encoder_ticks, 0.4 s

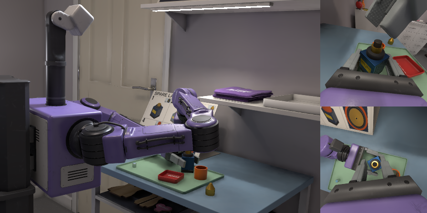R joints 101 44 93 104 -71 -84 -125, 572 -94 136, 44 27 -86, 53 -85 0, 40. L joints 89 23 69 77 26 -38 78, 571 -105 46, 6 -98 -20, -100 -6 0, 70. Torso joints 565. Base. Camera -434 -1113 499, 63 76 -16, 77 -63 5
3193,2547,3101,3233,1235,1094,625,40,3062,2306,2832,2922,2343,1612,2940,70,565,0,0,2048

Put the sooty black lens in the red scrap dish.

3175,2554,3086,3246,1200,1121,629,30,3064,2305,2830,2921,2343,1611,2943,60,565,0,0,2048
